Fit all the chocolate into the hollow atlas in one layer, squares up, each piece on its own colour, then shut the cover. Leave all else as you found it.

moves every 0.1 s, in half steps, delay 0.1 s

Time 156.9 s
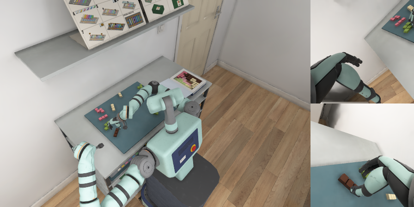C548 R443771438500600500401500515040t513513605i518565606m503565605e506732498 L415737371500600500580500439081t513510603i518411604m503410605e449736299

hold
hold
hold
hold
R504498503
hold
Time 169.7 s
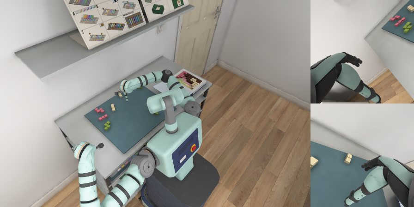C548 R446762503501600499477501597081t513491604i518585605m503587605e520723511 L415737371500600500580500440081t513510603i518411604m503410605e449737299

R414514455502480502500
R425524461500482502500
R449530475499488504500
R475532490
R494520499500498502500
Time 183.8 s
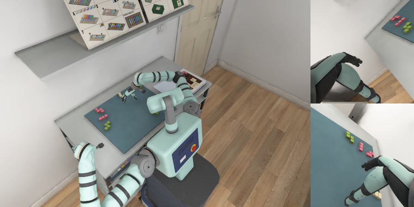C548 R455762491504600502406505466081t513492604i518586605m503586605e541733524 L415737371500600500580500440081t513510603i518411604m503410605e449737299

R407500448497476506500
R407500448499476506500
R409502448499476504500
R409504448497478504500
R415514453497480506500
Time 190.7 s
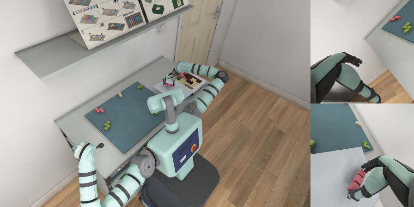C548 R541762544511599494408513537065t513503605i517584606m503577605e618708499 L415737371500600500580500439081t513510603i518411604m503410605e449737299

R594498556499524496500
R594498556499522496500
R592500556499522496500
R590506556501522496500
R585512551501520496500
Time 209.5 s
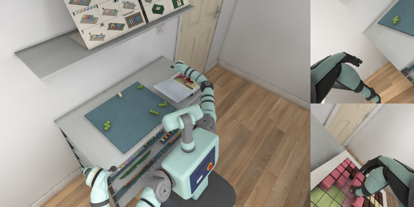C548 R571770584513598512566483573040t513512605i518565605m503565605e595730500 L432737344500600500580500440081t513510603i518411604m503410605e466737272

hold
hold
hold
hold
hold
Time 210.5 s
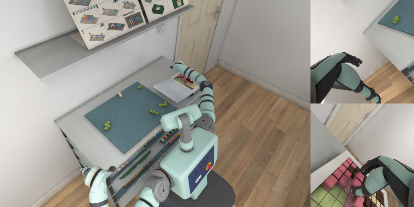C548 R571772583513599511566483573040t513512605i518565605m503565605e595731500 L433737343500600500580500440081t513510603i518411604m503410605e466737271

R500512498
R502510498
R507506497
R509500497
Rt501505499
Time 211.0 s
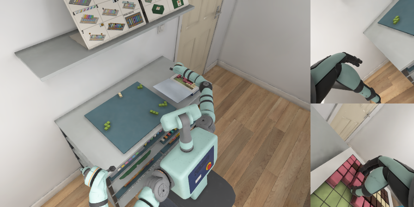C548 R572775584513599511566483573040t513513605i518565605m503565605e596732500 L433737343500600500580500440081t513510603i518411604m503410605e466737271

hold
hold
hold
hold
R501496494
hold
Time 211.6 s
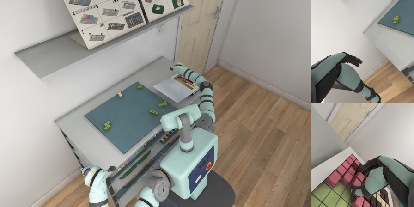C548 R572775583513599511566483573040t513513604i518565605m503565605e596732500 L433737343500600500580500440081t513510603i518411604m503410605e466737271

R501496496
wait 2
Rt500504500i500498500m500498500
Rt500501500i500499500m500499500
Rt500499500i500501500m500501500
Rt500499500i500501500m500502500
Rt500498500i500502500m500502500
hold
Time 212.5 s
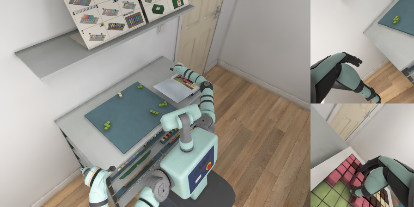C548 R572775583513599511566483573043t514511605i518566605m503567606e596732500 L433737343500600500580500440081t513510603i518411604m503410605e466737271

Rt500499500m500502500
R504496501i500501500m500501500
R506496503t499500500
hold
hold
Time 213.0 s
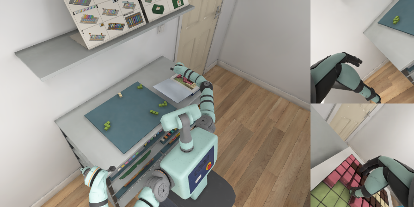C548 R573775584513599511566483573045t513510605i518568605m503568606e596732500 L433737343500600500580500440081t513510603i518411604m503410605e466737271

R499494496
R497490493t500501500
R497484493
R499480494
R499484496
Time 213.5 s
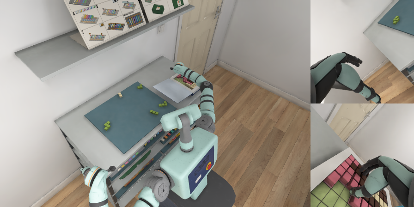C548 R572773583513599511566483573045t513511605i518568605m503568606e597731500 L433737343500600500580500440081t513510603i518411604m503410605e466737271

hold
hold
hold
R497472493500498500500
R489450484500494502500t500499500i500501500m500501500
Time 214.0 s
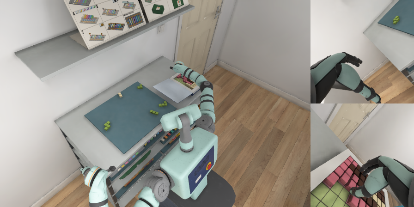C548 R571770582513599511566483574045t513511605i518568605m503568606e597730500 L433737344500600500580500440081t513510603i518411604m503410605e466737271

R464452461500486502500
R437466439500478502500i500502500
R425480427498474502500t500499500m500501500
R422490424496472501500t500498500m500502500
R422494424496472501500
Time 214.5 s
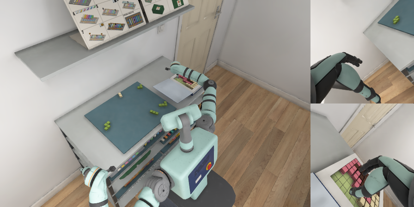C548 R552762565508599513547485587048t513509605i518570605m503570606e601726498 L433737343500600500580500440081t513510603i518411604m503410605e466737271

R420496424496472501500t500498500i500501500e488490502
R420498424495472503500
R422498424495472503500t500498500i500502500m500501500
R422498424496472501500
R420498424496472501500i500502500m500502500
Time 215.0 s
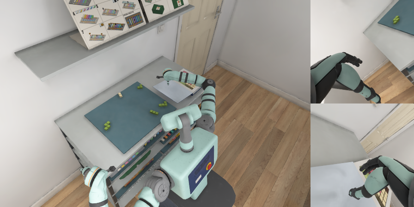C548 R529762544504599512522488597052t513507605i518571605m503571606e597724499 L433737343500600500580500440081t513510603i518411604m503410605e466737271

R419498426498474502500t500499500
R421498426496474501500t500498500i500502500m500502500
R424496424496472501500
R424496424496472501500t500498500m500502500
R423498426496472501500
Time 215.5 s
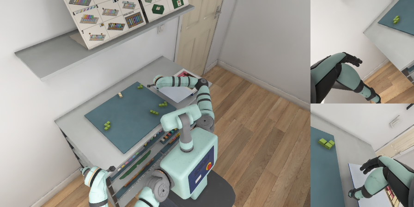C548 R506762524501600509496491600056t513505605i518573605m503574606e584725500 L433737343500600500580500440081t513510603i518411604m503410605e466737271

R421498426498472502500t500498500i500501500
R423498426498472502500t500499500
R423496426496472501500t500498500i500502500m500501500
R423496426496472499500t500499500
R423498426496472499500t500499500m500502500
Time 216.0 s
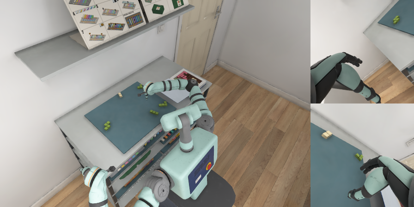C548 R483762504499600507470493595059t513503605i518575605m503575606e566726498 L432737343500600500580500440081t513510603i518411604m503410605e466737271

R423498426498474502500t500499500
R423498426498474502500
R423496426496472499500
R423496426496472499500
R423496426498472502500
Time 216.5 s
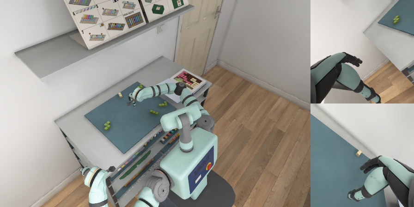C548 R463762485499600504448497586061t513503605i518575605m503576606e546729490 L432737343500600500580500440081t513510603i518411604m503410605e466737271

R423496426498472502500
R425496428498472502500
R425498428498472502500
R423502428498472500500
R423506428498472500500
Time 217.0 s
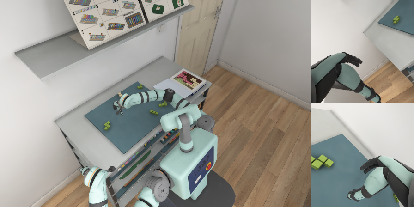C548 R440763465500600501427499569061t513503605i518575605m503576606e527731475 L432737343500600500580500440081t513510603i518411604m503410605e466736271

R430512433498474502500
R439522443498478502500
R460530463500486502500
R483532481500492502500
R497518495
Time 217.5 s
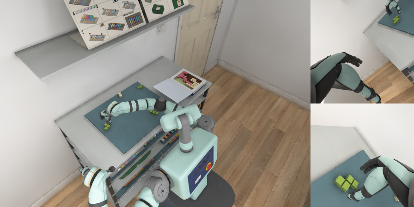C548 R426770451500600500417501555061t513503605i518575605m503576606e517736461 L432737343500600500580500440081t513510603i518411604m503410605e466736271

hold
R504498501
hold
hold
hold
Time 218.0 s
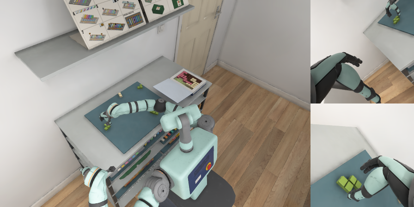C548 R425771451500600500416500555061t513503605i518575605m503576606e517736461 L432737343500600500580500440081t513510603i518411604m503410605e466736271

R506496503
hold
hold
hold
R504516501t500505500i499496500m500495500
R504534501502502500500
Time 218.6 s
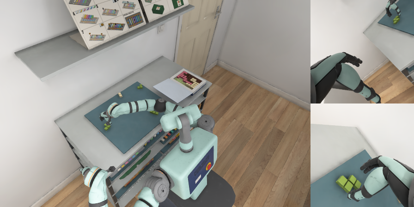C548 R426774452500600500417500555057t513505605i518573605m503574606e517737461 L432737343500600500580500440081t513510603i518411604m503410605e466736271

R502532500i500496500m500495500
R502524500t500501500i500499500m500499500
R504514499t500504500i500497500m500498500
R504506499t500500499i500500499m500499500
R504502501t500504500i500497500m500498500
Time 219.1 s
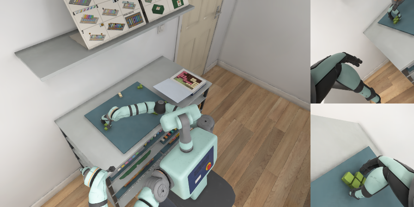C548 R425779452500600500417500556049t513509604i518570605m503570606e517741461 L432737343500600500580500440081t513510603i518411604m503410605e466736271

Rt500501500i500499500m500499500
Rt500500501
Rt500502500i500497500m500497500
Rt500505500i500495500m500494500
Rt500504500i500495500
Rt500504500i500495500m500494500
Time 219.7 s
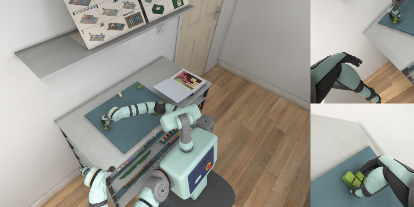C548 R426780452500600500417500556041t513512605i518565605m503565606e517741461 L432737343500600500580500440081t513510603i518411604m503410605e466736271

Rt500502500i500499500m500499500
Rt500506499i500498500m500499499
hold
Rt500506499i500497499m500498499
Rm500497499
hold
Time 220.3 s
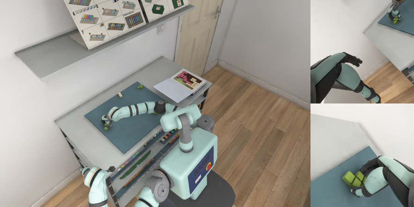C548 R425780452500600500417500556040t513513604i518565605m503565605e517741461 L432737343500600500580500440081t513510603i518411604m503410605e466736271

hold
R506470501
R509444506500502500500
R527432521500508502500
R548432541500516502500e527464545
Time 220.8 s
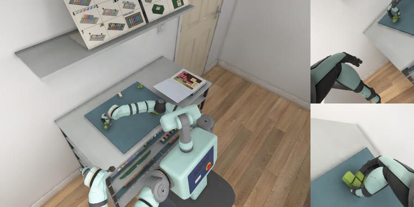C548 R427772453500600500418500557040t513513604i518565605m503565605e519737464 L432737343500600500580500440081t513510603i518411604m503410605e466736271

R565446560502522502500
R573466569504526503500
R579482572504530503500
R581490573502530502500
R579494574502528500500
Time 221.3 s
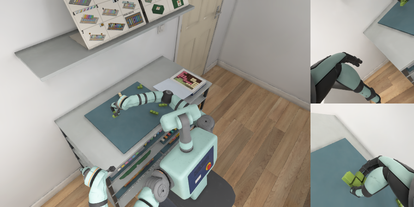C548 R447762472496600503435495576040t513513604i518565605m503565605e533731482 L432737343500600500580500440081t513510603i518411604m503410605e466737271

R579496574504528501500
R581498574504530501500
R581498574504530501500
R581498574504530501500
R581498574502530500500
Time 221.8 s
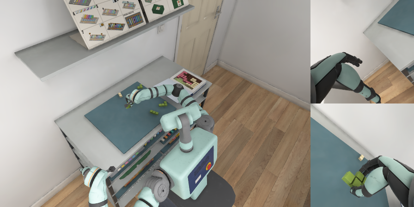C548 R469762492496600508458491591040t513513604i518565605m503565605e551729493 L432737343500600500580500440081t513510603i518411604m503410605e466737271

R579498574504530501500
R579498574504530501500
R581498574504528499500
R581498573504528499500
R579496572504528501500
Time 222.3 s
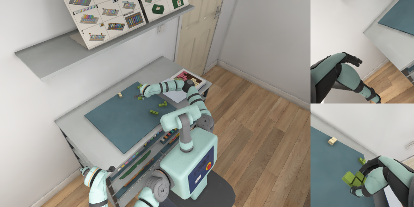C548 R491762513498599512485488598040t513513604i518565605m503565605e569726499 L432737343500600500580500440081t513510603i518411604m503410605e466737271

R577496574504530501500
R577498572504530499500
R577498572504528499500
R577496572506528499500
R577496572506528499500
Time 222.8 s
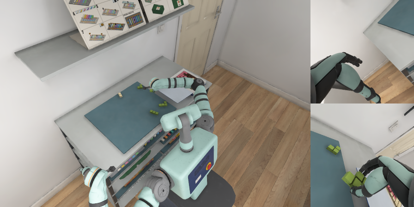C548 R510762531501599515509484598040t513513604i518565605m503565605e584725500 L432737343500600500580500440081t513510603i518411604m503410605e466737271

R577498572504528499500
R577498572504528499500
R577496572504530499500
R577498572504530499500
R575498572506528499500
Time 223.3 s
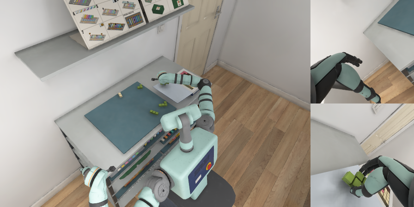C548 R534762553507598518539481590040t513513604i518565605m503565605e593725500 L433737343500600500580500440081t513510603i518411604m503410605e466737271

R577498572507528497500
R575500570505528497500
R573504569504526499500
R568512564504526499500
R559520557505522497500
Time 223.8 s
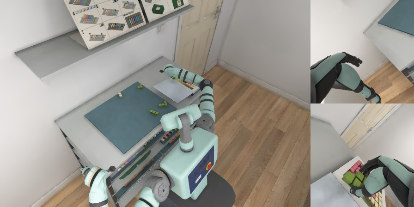C548 R553763571513597519559477578040t513513604i518565605m503565605e594728500 L433737343500600500580500440081t513510603i518411604m503410605e466737271

R540528537505514497500
R519530517502508498500
R507518505
hold
hold
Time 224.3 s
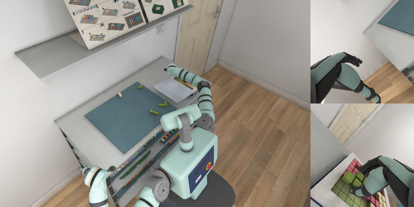C548 R561770579517597519566475571040t513513604i518565605m503565605e592731501 L433737343500600500580500440081t513510603i518411604m503410605e466737271

hold
hold
hold
R499498496
hold
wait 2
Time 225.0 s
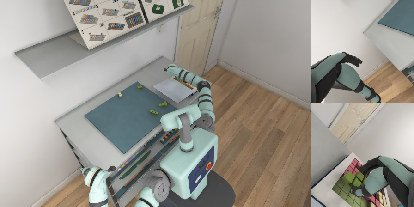C548 R560770578517597519566475571040t513513604i518565605m503565605e592731501 L433737343500600500580500440081t513510603i518411604m503410605e466737271

R500504498502500500500
R500510498504500499500
R502514498
R502516498
R500514498
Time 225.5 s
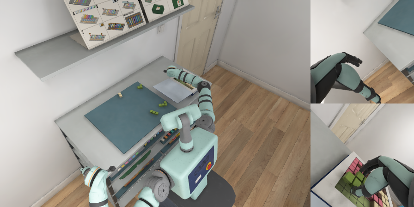C548 R560774578518596521565473571040t513513604i518565605m503565605e592733501 L433737343500600500580500440081t513510603i518411604m503410605e466737271

R500510498
R502506502
R503502505
hold
hold
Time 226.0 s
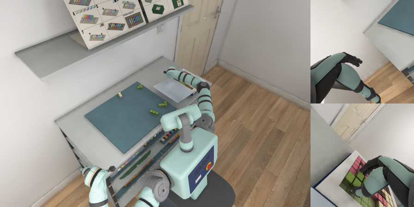C548 R560776579518596521565473571040t513513604i518565605m503565605e592734501 L433737343500600500580500440081t513510603i518411604m503410605e466737271

hold
R502496498
hold
R502496498
hold
R502496498
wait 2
Rt501504500i500498500m500499500
Rt500501500i500499500
Rt500499500i500501500m500501500
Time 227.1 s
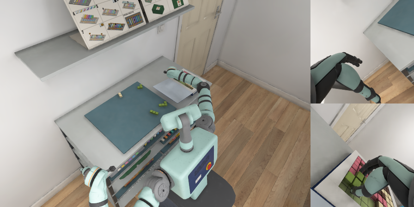C548 R560776579518596521565473571041t513512604i518565605m503565605e592734501 L433737343500600500580500440081t513510603i518411604m503410605e466737271

Rt500499500i500501500
Rt500499500i500502500m500502500
Rt500499500
R502496498
R506496501m500501500
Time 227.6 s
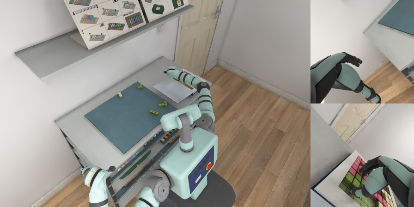C548 R561776579518596521565473571044t513510604i518567605m503567605e592734501 L433737343500600500580500440081t513510603i518411604m503410605e466737271

R508496503i500501500
R506496503
Rt500501500
R499496496t500502500
R495492491
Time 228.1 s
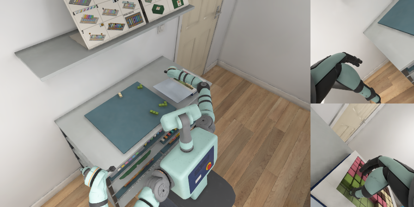C548 R561776580518596521565473571046t513509604i518567605m503567605e592734501 L433737343500600500580500440081t513510603i518411604m503410605e466737271

R495484491
R499478494
R501484496
R500492498
hold
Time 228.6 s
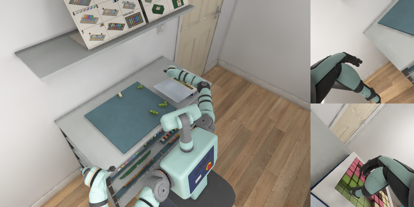C548 R560773579517596521565473571045t513511604i518568605m503567605e592733501 L433737343500600500580500440081t513510603i518411604m503410605e466737271

hold
R501474494500498500500
R496452485500496502500e507476497
R483452459495486503500
R467462430493476503500t500501500
